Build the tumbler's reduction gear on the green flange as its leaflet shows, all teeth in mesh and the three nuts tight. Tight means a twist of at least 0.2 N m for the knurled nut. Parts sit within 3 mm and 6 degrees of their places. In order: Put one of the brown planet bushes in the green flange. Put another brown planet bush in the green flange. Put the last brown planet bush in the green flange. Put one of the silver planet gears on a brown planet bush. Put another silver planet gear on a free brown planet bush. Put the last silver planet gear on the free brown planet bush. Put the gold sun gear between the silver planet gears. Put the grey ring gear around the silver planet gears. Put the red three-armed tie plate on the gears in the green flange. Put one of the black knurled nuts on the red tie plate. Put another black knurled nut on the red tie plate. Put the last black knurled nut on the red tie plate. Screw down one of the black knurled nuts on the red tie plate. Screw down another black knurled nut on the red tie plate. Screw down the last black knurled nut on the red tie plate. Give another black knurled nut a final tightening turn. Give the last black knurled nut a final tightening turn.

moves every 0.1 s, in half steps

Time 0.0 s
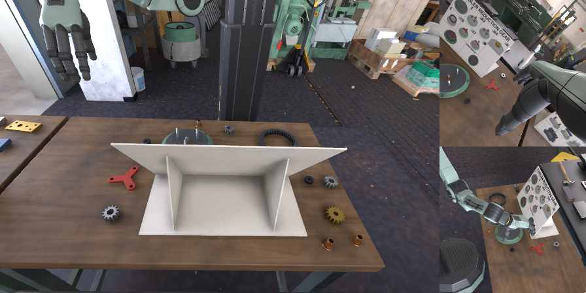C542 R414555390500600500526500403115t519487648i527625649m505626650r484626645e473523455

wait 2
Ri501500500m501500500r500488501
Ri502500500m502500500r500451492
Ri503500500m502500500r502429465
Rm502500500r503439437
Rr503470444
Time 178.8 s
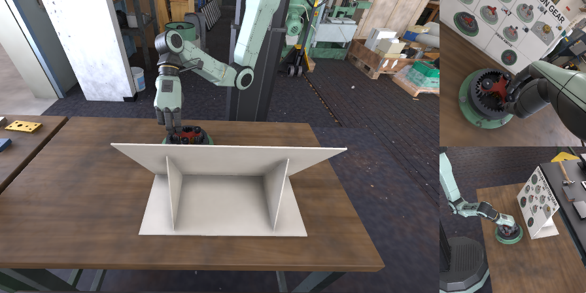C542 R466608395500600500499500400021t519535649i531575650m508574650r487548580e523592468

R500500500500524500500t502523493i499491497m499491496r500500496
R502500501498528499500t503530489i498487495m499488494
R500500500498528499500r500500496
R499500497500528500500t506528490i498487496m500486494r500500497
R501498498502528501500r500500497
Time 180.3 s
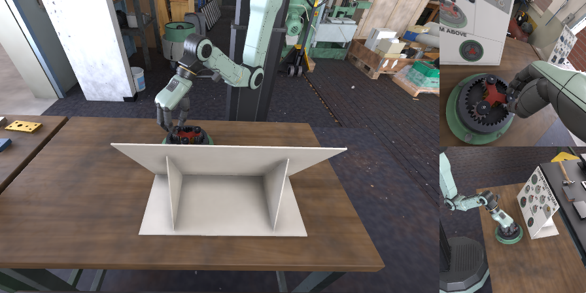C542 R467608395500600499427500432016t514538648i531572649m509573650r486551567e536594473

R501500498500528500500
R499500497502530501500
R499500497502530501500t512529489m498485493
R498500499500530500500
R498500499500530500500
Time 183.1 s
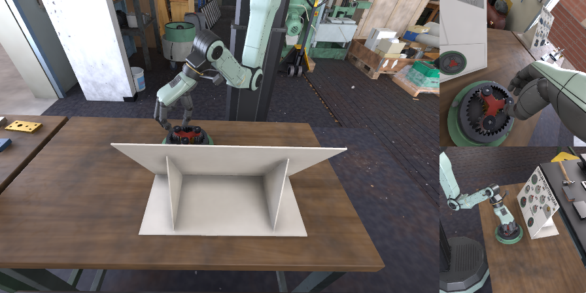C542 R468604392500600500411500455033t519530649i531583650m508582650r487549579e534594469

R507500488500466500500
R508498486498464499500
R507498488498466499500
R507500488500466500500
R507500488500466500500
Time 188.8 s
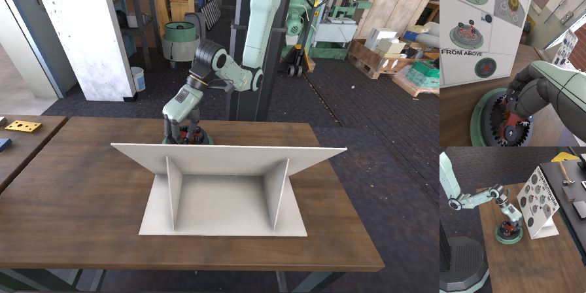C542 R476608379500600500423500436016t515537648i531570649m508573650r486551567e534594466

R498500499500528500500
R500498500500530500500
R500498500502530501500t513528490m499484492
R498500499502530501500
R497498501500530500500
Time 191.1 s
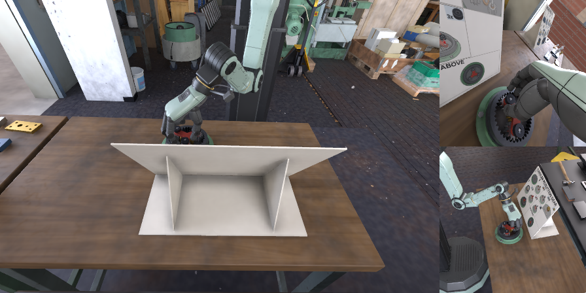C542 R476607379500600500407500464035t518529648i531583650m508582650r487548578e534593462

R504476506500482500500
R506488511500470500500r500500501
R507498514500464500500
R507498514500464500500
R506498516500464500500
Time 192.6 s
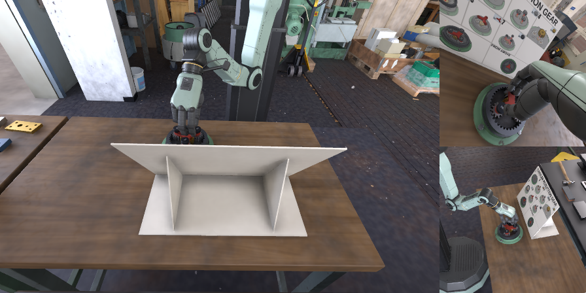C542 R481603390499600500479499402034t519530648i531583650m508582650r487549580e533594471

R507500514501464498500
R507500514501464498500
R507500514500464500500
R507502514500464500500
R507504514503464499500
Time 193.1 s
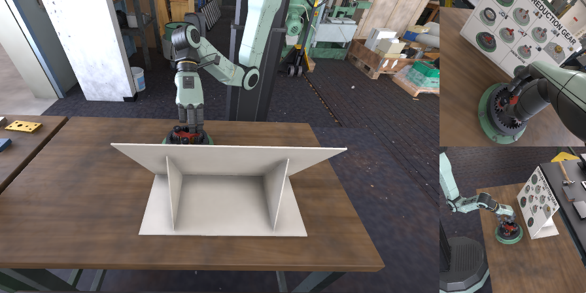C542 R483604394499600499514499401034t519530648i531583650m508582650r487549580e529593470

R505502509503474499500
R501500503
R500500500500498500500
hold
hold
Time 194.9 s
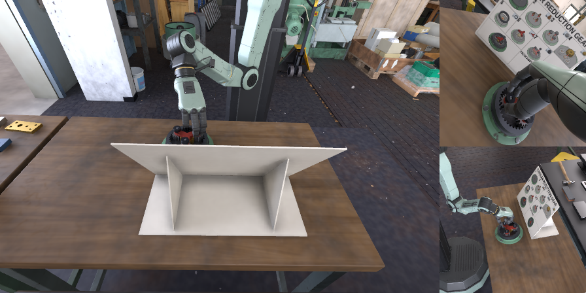C542 R484608395500600500526500403027t519533648i531580650m508578650r487549580e529593470

Rt500504500i500496500m500495500
Ri500496500m500495500
Rt500499500i500496500m500495500
Rt500498500i500496500m500501500
R500500500500506500500t500502499i500501500m500499499
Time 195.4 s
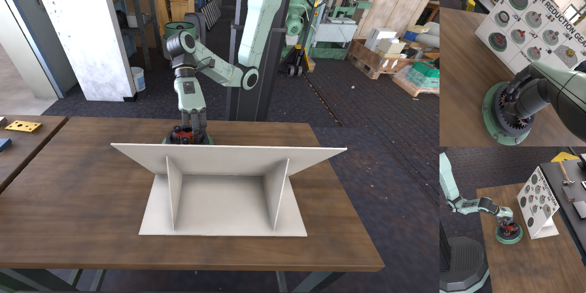C542 R484608395500600500526500403022t519534649i531575650m508574650r487549580e529593470

R500500500500518500500t501514497i499496498m500494497r500500498
R500500500500526500500t502522494i498492497m500489496r500500496
R500500500500528500500t502513497i499494499m500493498
R500498500500528500500t503515496i499493498m499492497r500500496
R501498498500530500500t504518495i499492498m499490496r500500497
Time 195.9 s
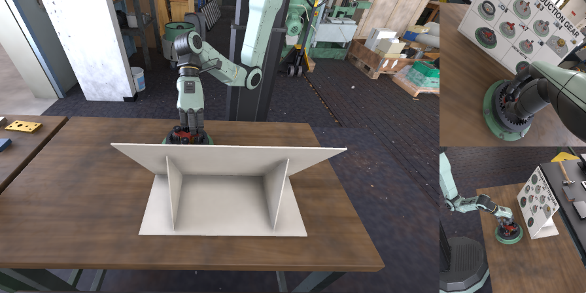C542 R484608395501600500503500400018t518537648i531574650m508574650r487549576e534594473

R501500498500528500500t504520494i498492497r500500497
R501500498499528502500t505522493i498492497m500490496r500501497
R501498498499528502500t506524492i498491497m499489495r500501497
R500498500500528500500t508527490i498490496m499488494r500501497
R500500500500528500500t508528490i498489496m499487494r500501497
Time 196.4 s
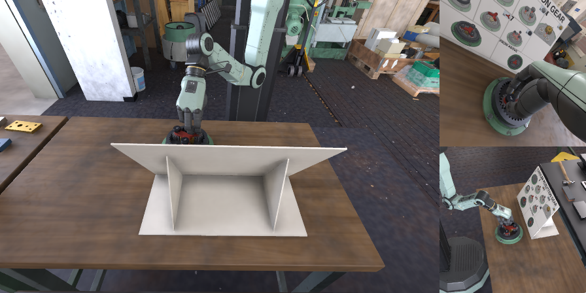C542 R484608395501600500476500403016t516537648i531573649m507573649r487550571e539595477

R499498497500530500500t509528490i498488496m500486494r500501497
R499498497500530500500r500501498
R501498498499528502500
R501498498499528502500
R498498499500528500500
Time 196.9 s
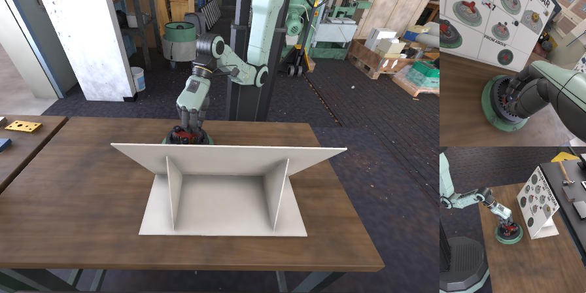C542 R484608395500600500451500413016t516537648i531571649m509573650r487551568e542595480

R498500499500528500500t510529490i498490497r500501499
R498500499500530500500
R500498500500530500500
R498500499502530501500t512529490m498485493
R498500499502530501500
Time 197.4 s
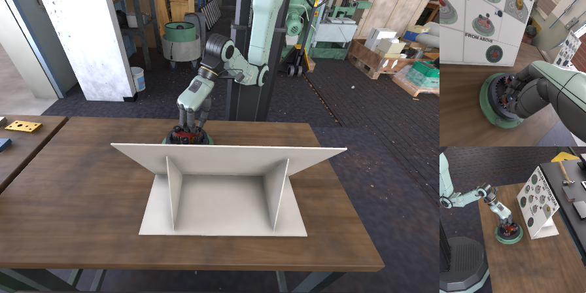C542 R484608395500600500429500429015t515537648i531571649m508573650r486552567e543595481

R498500499500530500500
R498500499500530500500t514529490
R498500499500530500500
R498500499500522500500
hold
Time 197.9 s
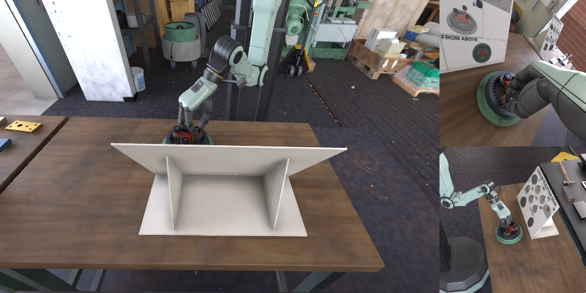C542 R484608395500600499414500449015t515538648i531570649m507573650r486552567e542595480

Rt515529489i497491496
hold
Rt514528491
R497498501t507514497i499496499m500492497
Rt499500500i501500500m500499500
R497498501t500499500m500501500
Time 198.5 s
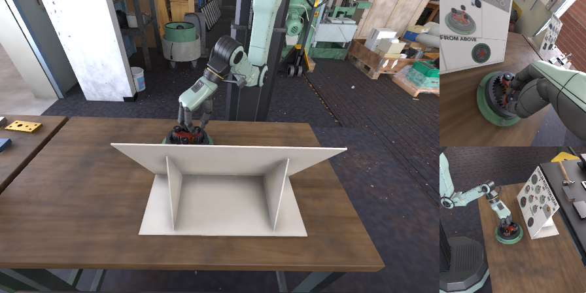C542 R484608395500600499414500449017t514536648i531571649m507574650r486552567e542595480

Ri500501500
Rt501500499m500501499
Ri499502500m500502500
Rt501496500i500506500m500505500r500499501
Rt504494500i500510500m500507500r500498506
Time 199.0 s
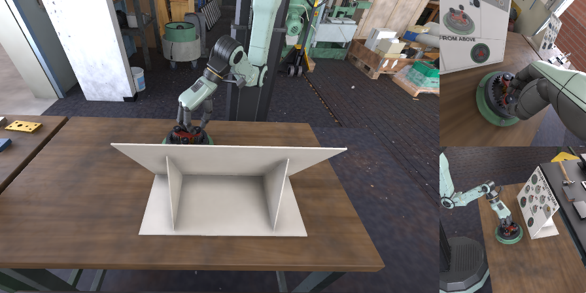C542 R484608395500600500413500450025t515533648i531576649m507578650r487551568e542595479

Rt505494501i499509501m501506500r500496508
Rt504498501i499505501m501503500r500497508
Rr500499507
R500488500t501498500i500503500m500504500
R500470500t500494500i500506500m500507500
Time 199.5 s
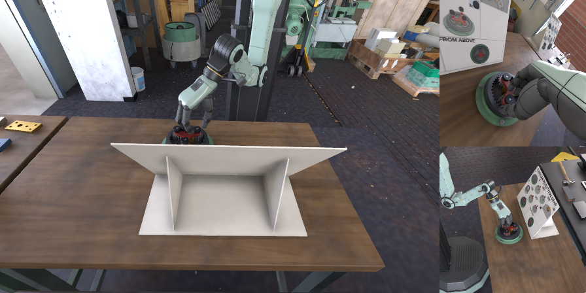C542 R484606395500600500413500450037t519528649i531584650m508584650r487548579e541595479

R486458512t500490500i500510500m500510500r500500501
R467454532503500499500t500490500i500510500m500510500r500500501
R452456547
R443460556
R444466554
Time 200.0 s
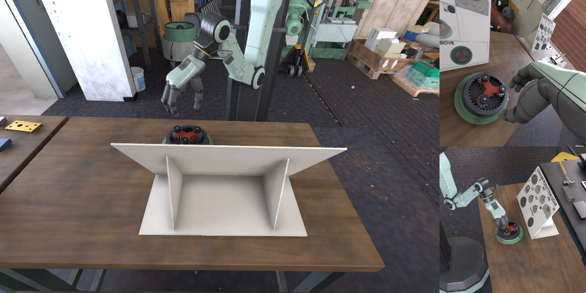C542 R473594406501600500413501450059t519517649i531595650m508595650r487548580e537595474

R451472549
R462478538
R470482529
R482490516
R493496506
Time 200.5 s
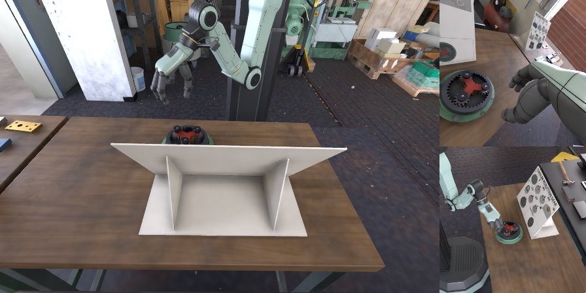C542 R464589414501600500414501450059t519517649i531595650m508595650r487548580e532594472

hold
hold
hold
hold
hold
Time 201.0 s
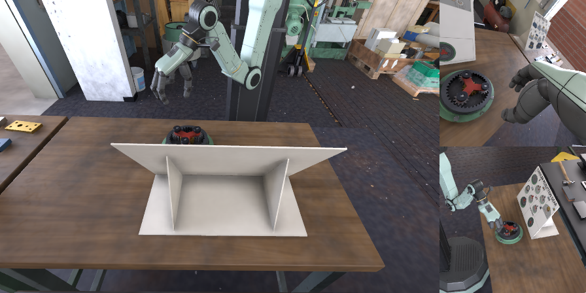C542 R464589414500600501413501450059t519517649i531595650m508595650r487548580e532594472

hold
hold
hold
hold
hold
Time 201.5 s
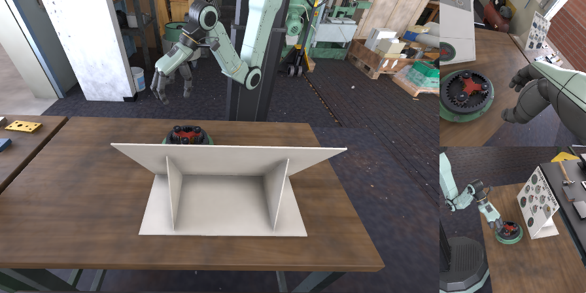C542 R464589414500600501413501450059t519517649i531595650m508595650r487548580e532594472

done
